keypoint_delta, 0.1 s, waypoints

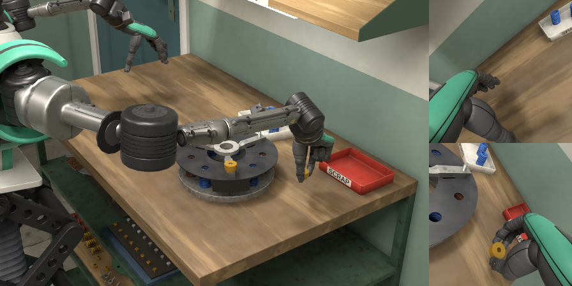R 197 724 1171, -2 100 -2, 39 2 92, 18, tips 15 28 124, 24 62 125, 6 60 124, -10 43 56, -22 42 51. L -191 647 1624, 1 100 0, -84 0 -55, 96, tips 15 12 123, 21 -106 124, 4 -106 125, -13 -107 122, -28 -104 102. Base. Camera 796, 0 48 87, 100 0 0

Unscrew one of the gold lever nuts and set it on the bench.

R503560492500501518504500482t503521493i498487495m500492497r500499500l501499500 L501500501498499499498500499 B500501500
